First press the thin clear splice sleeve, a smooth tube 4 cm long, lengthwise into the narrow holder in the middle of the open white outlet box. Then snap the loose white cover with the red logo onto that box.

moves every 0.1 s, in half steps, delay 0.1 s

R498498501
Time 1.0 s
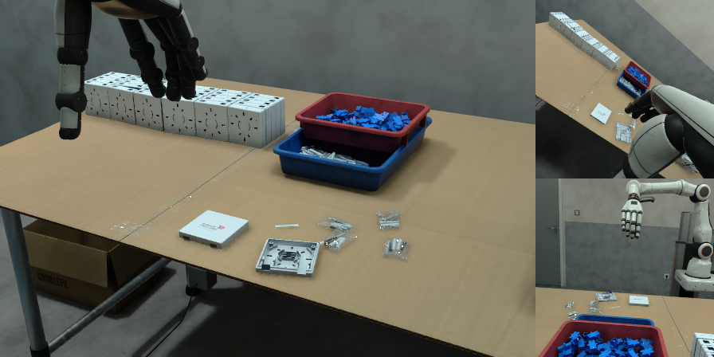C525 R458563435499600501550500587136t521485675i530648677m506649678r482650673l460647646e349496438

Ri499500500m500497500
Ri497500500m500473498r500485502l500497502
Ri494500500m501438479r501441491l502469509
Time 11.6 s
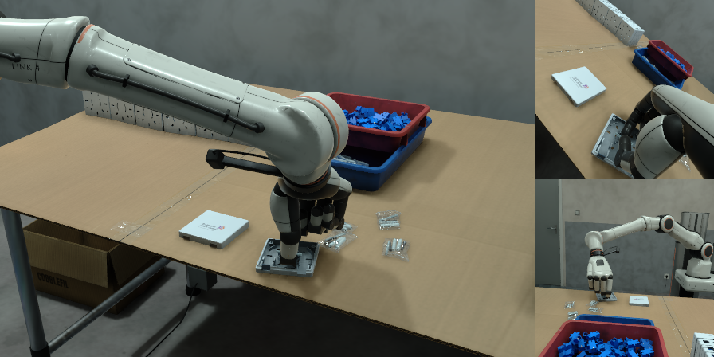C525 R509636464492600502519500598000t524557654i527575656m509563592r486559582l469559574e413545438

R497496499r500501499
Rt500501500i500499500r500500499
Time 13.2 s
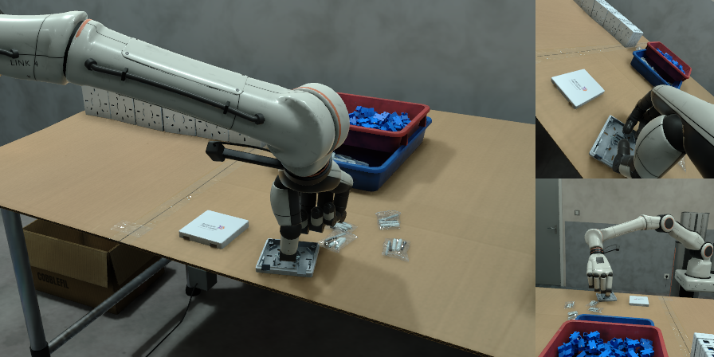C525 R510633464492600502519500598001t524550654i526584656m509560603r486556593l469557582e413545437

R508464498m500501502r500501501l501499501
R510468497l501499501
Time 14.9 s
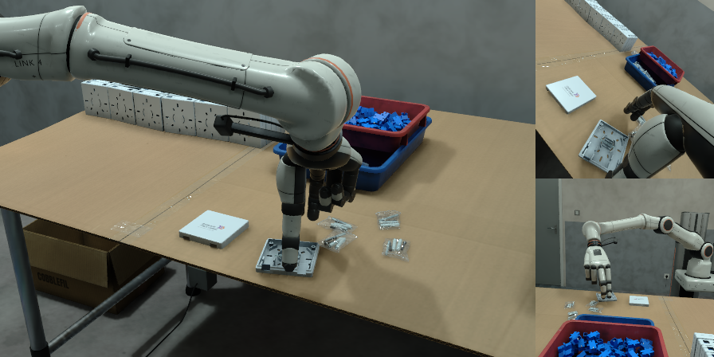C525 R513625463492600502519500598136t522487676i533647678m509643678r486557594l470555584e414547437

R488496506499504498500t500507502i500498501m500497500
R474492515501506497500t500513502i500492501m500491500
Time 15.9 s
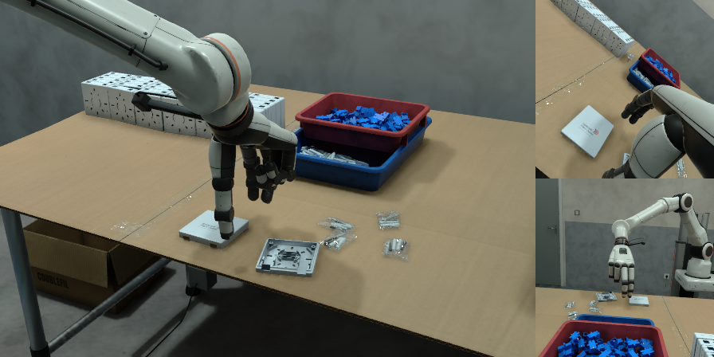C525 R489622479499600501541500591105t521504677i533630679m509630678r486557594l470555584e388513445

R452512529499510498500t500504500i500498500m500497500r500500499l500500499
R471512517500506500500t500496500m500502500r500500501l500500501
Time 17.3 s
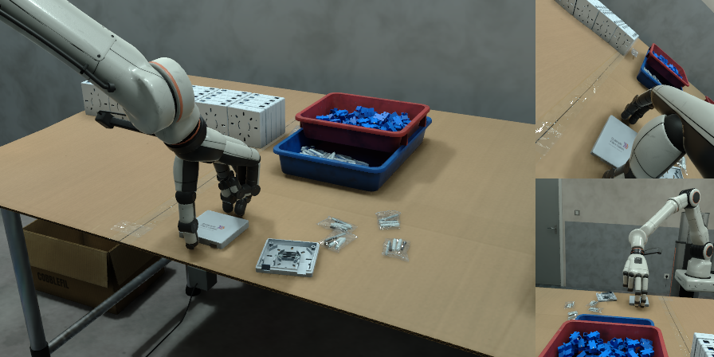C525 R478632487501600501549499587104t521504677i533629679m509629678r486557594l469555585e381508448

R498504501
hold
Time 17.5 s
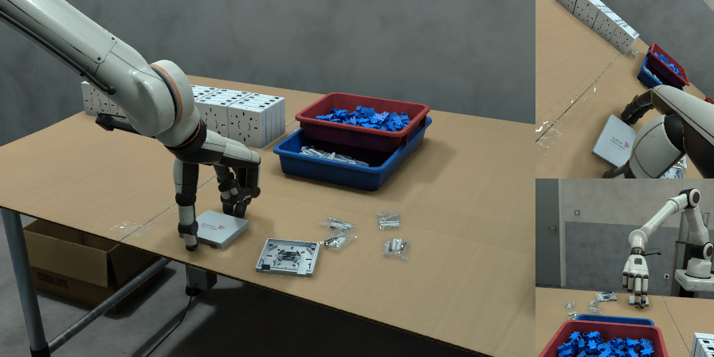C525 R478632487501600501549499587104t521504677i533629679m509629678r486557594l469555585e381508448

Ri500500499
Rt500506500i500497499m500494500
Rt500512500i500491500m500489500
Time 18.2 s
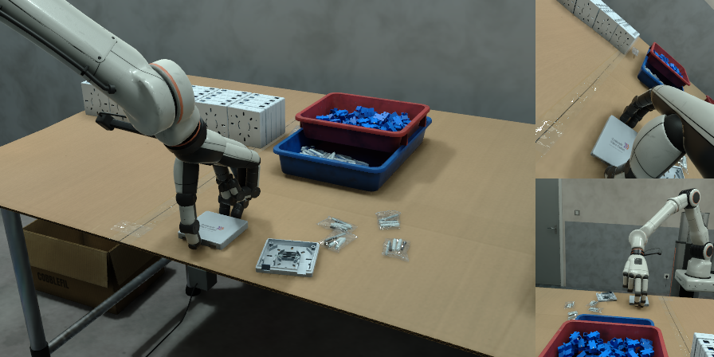C525 R478632486501600500549499587084t521511676i533616678m509616678r486557594l469555585e381508448

Rt501513500i500495500m500495499r500500498l501500498
Rt502526498i499488499m500488498r500500496l501501496
R498504501t502537496i498483498m499484497r500500496
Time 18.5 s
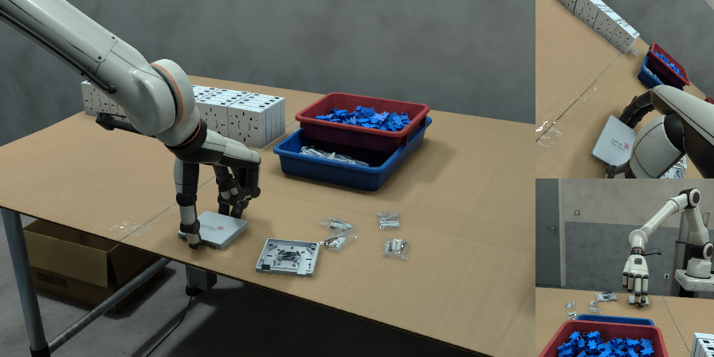C525 R478632486501600500549499587083t521511676i534616678m509616677r486557593l470555584e381508448

Rr500500496l501501496
R498500501t502538495i499482498m500483497r500500496l501501497
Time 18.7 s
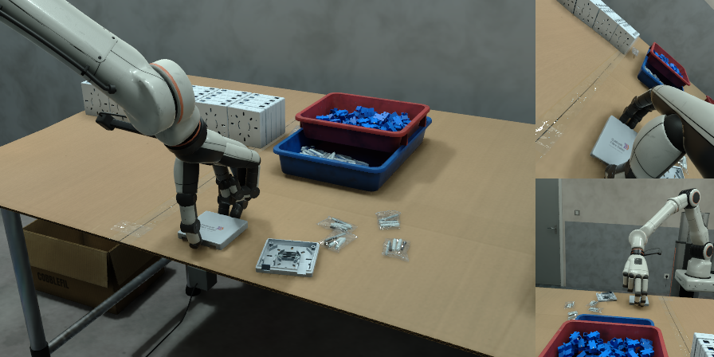C525 R478632486501600500549499587080t521512676i533614678m509614677r486557590l470556581e381508448

R498496501r500500496l501501497
R498486501r500501496l500501497
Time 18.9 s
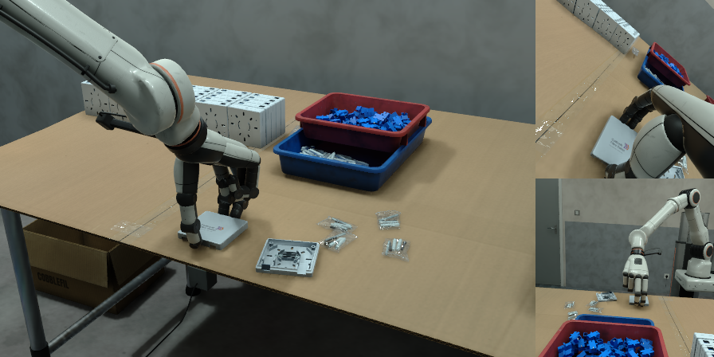C525 R478632486501600500549500587080t521513677i533614678m509614677r486557588l470557579e381508448

R498472501t503536495r500501496l500501497
R500466500502500499500
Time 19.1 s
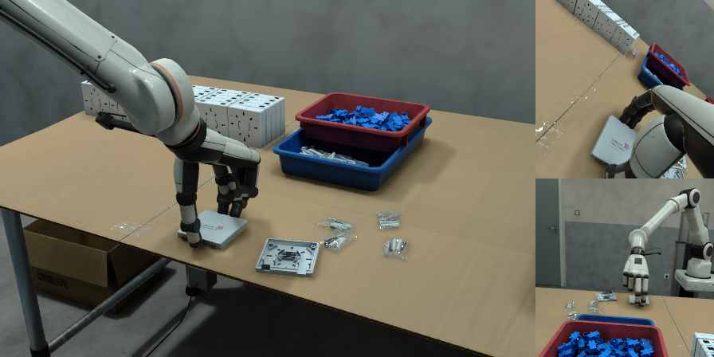C525 R478631487501600500549499587080t521513677i534614678m510614678r486557585l470558577e381508448

R499466498t503534495i499484498m499484496r499501497l500501497
R497474499
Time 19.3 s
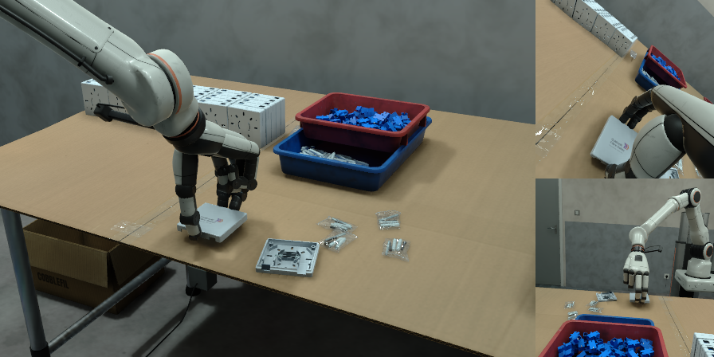C525 R478628487501600501549498587080t521513677i534614678m510614678r486558583l470558575e379507448

Rt502533496m499485497r499502498
R498498501t502532496r500502498
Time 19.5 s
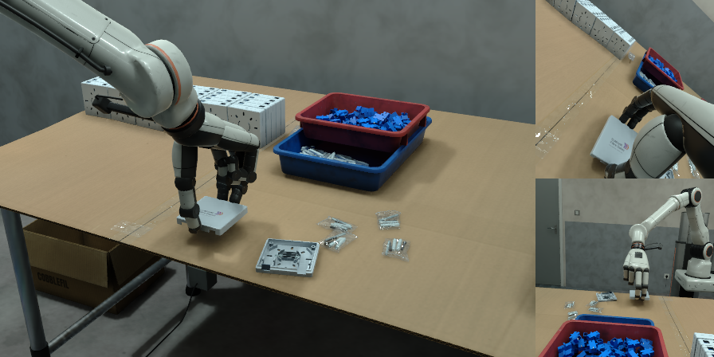C525 R478625486502600501549498587080t521513676i534614678m509614678r486558581l469559573e378506447

Ri498485498l500500499
Rt502531496r500502499
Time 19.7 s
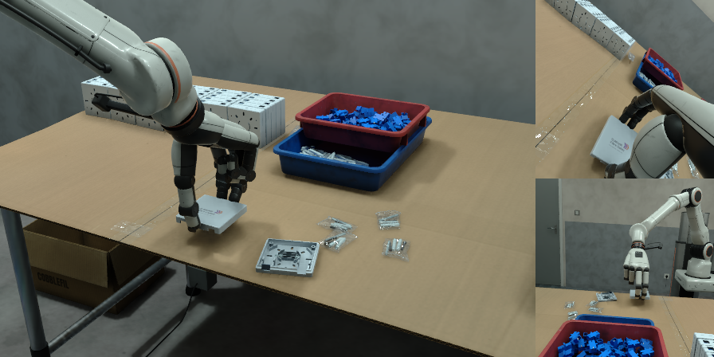C525 R478625487501600501549498587080t521513676i534614678m509614678r486559580l469559573e378506447

R503496496500498500500
R512492489500496500500
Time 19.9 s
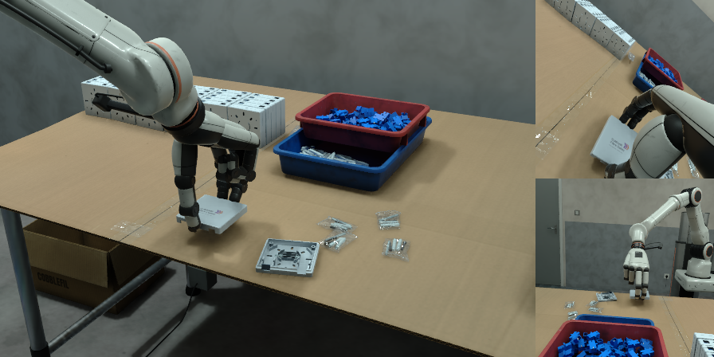C525 R478625487501600501549498587080t521513676i533614678m509614678r486560580l469559572e378506447

R530486476500492500500
R550480461500484500500
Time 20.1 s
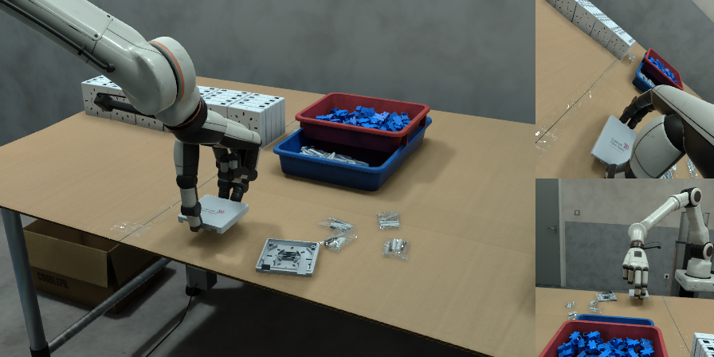C525 R479624486501600501548498588080t521513676i533614678m509614678r486561580l469559572e379507447

R568480449499480503500
R581486438499478503500
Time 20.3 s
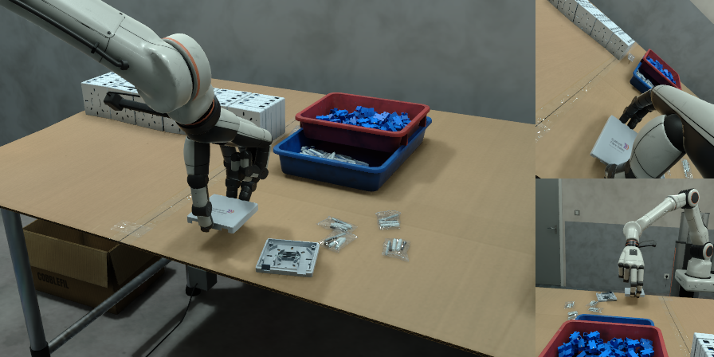C525 R485622482502600501543498590080t521513676i533614678m509614678r486561580l469559572e383509446

R583492437498476501500
R575498444498478501500
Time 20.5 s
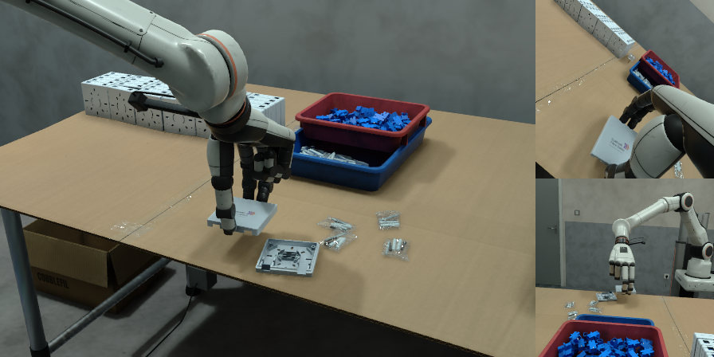C525 R494621475500600501535499594080t521513676i533614678m509614678r486561580l469559572e391516443

R563506452498482501500
R544512466499488498500
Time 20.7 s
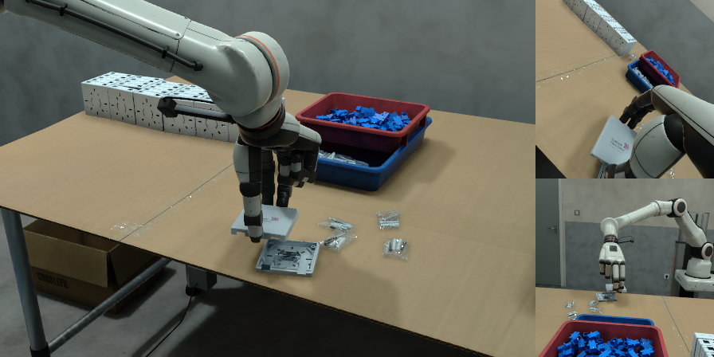C525 R502620469500600500526500597080t521513676i533614678m509614678r486561580l469559572e400525441

R524514481499494498500
R510510493499498498500
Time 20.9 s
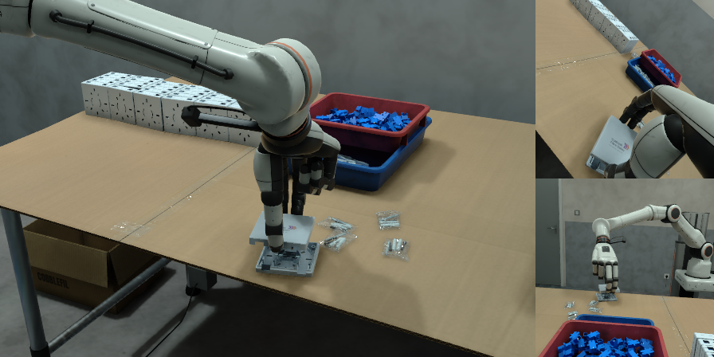C525 R508622465499600500521500598080t521513676i533614678m509614678r486561580l469559572e406532439

R501506497
R498500501
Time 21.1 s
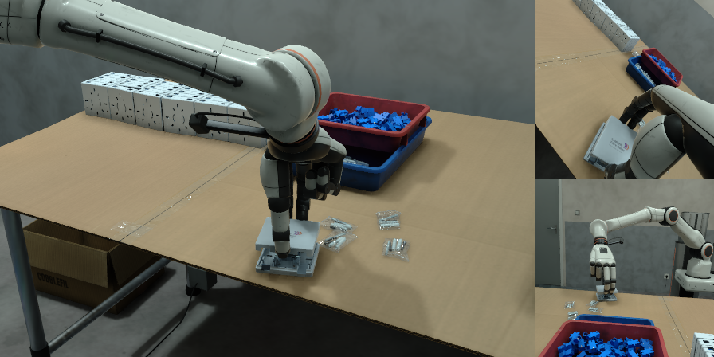C525 R509623464499600500520500598080t521513676i533614678m509614678r486561580l469559572e407534438

hold
Rt501530497m500486498
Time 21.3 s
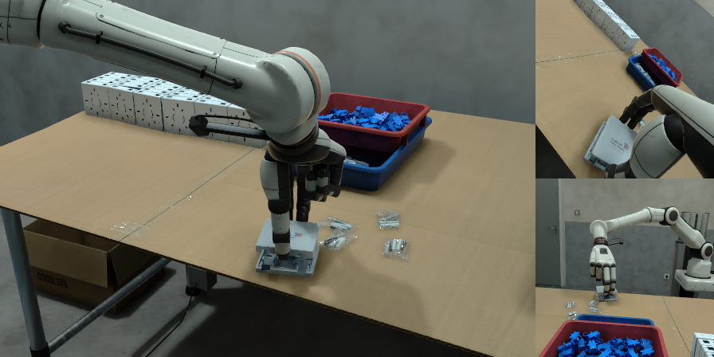C525 R509624464500600500520500598080t521513676i533614678m509614678r486561580l469559572e407534438

hold
R497500499
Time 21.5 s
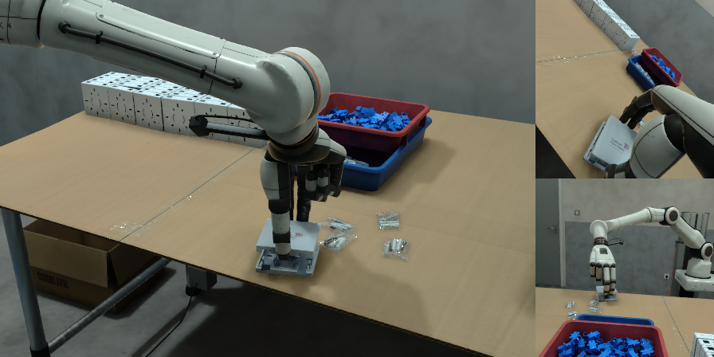C525 R509624464500600500520500598080t521513676i533614678m509614678r486561580l469559572e407534438

R497508499
R496516497m500486497
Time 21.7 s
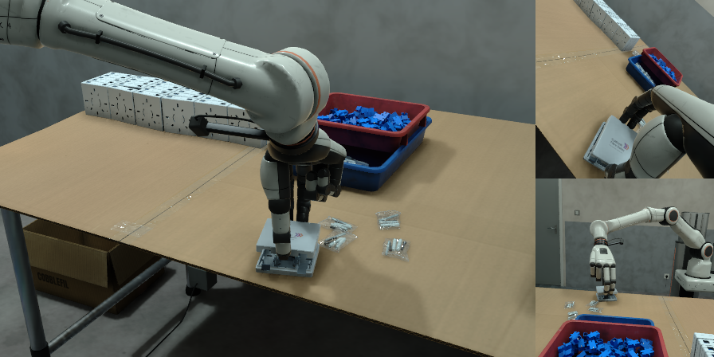C525 R509624464500600500520500598080t521513677i533614678m509614678r486561580l469559572e407534438

R495518498
R496514500i499486499
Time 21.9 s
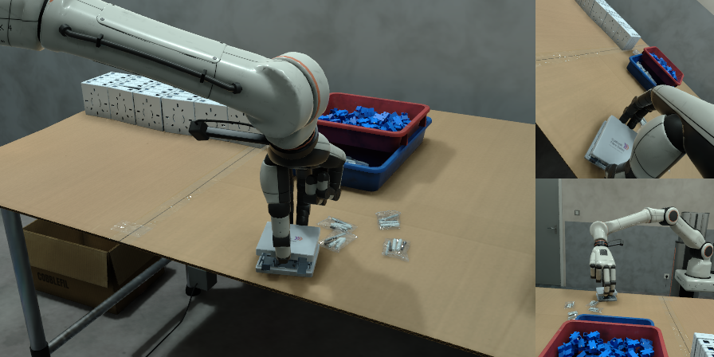C525 R509626464500600500520500598080t521513677i533614678m509614678r486561580l469559572e407535438

R498512501m499486497
R498510501
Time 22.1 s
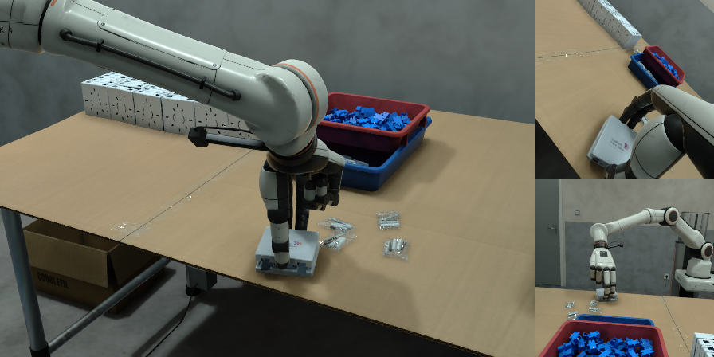C525 R509628464500600500520500598080t521513677i533614678m509614678r486561580l469559572e408535438

R497508499
R497508499
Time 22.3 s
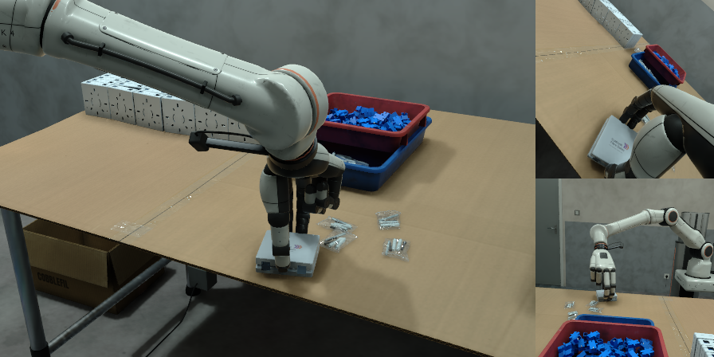C525 R509629464500600500520500598080t521513677i533614678m509614678r486561580l469559572e408535438

R497508499
R498510501
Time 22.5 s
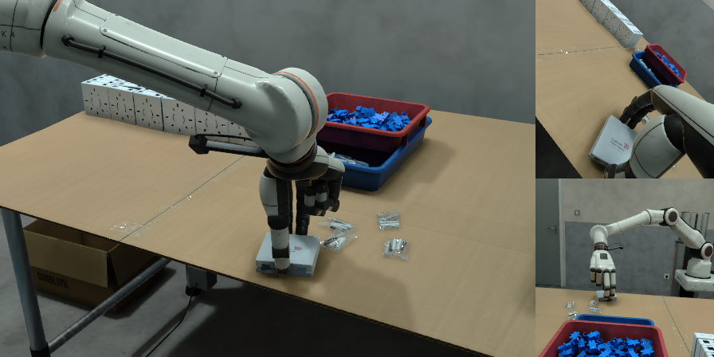C525 R509630464500600500520500598080t521513677i533614678m509614678r486561580l469559572e408536438

R498514501
R497516499
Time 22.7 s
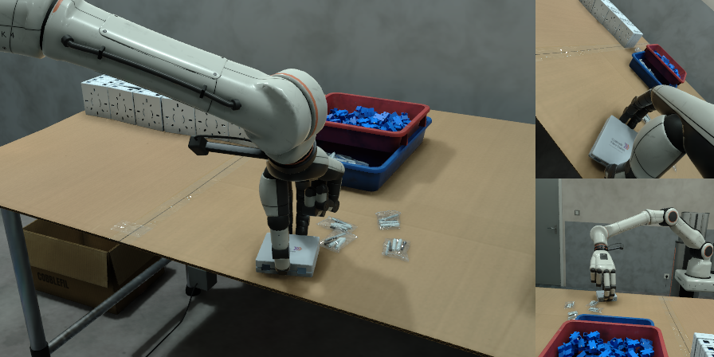C525 R509630464500600500520500598080t521513676i533614678m509614678r486561580l469559572e408536438

R497518499
R497520499
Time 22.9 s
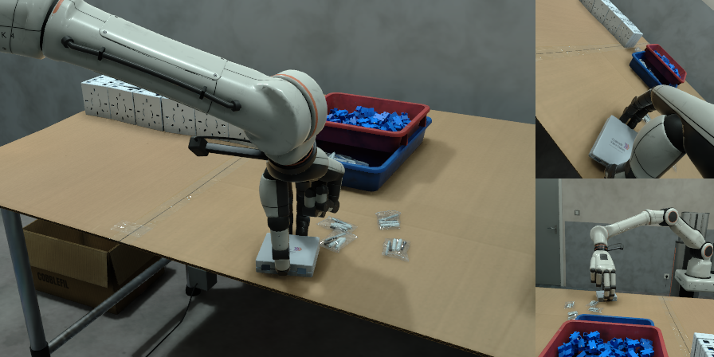C525 R509630464500600500520500598080t521513676i533614678m509614678r486561580l469559572e408536438

hold
hold
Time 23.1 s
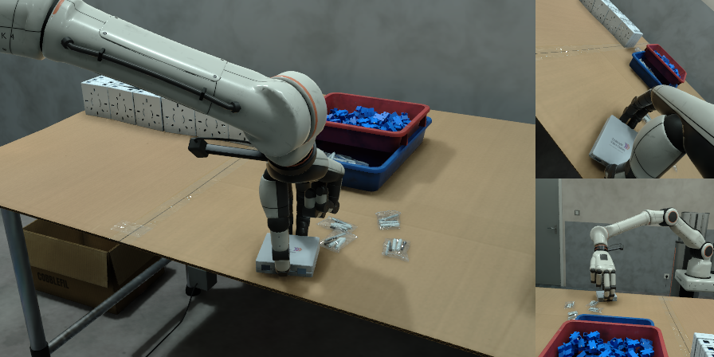C525 R509631464501600501520499598080t521513676i533614678m509614678r486561580l469559572e408536438

hold
R497516499
R497508499
R497500499
R497494499
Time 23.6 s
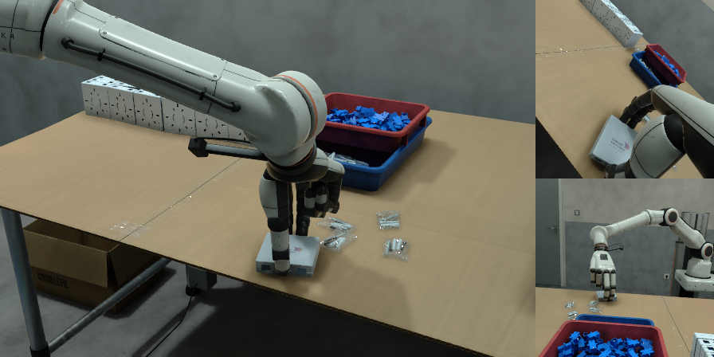C525 R509630464501600500520499598080t521513676i533614678m509614678r486561580l469559572e408536438

R497486499
R498482501
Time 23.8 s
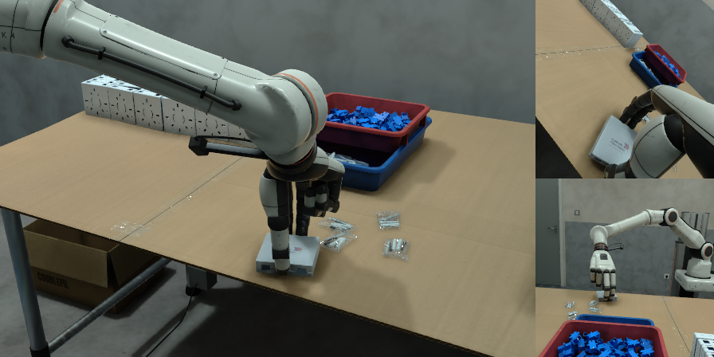C525 R509630464500600500520500598080t521513677i533614678m509614678r486561580l469559572e408536438

R498482501
hold
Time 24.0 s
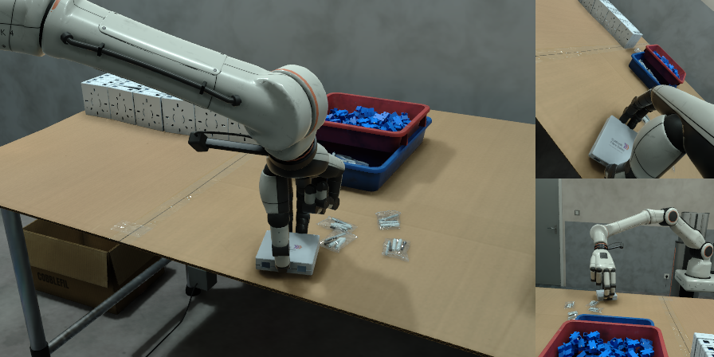C525 R509628464500600500520500598080t521513677i533614678m509614678r486561580l469559572e408535438

hold
hold
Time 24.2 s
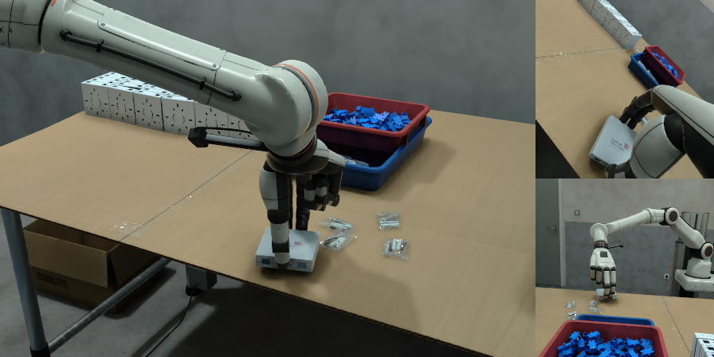C525 R509627464500600500520500598080t521513677i533614678m509614678r486561580l469559572e407535438

R498504501
R498510501
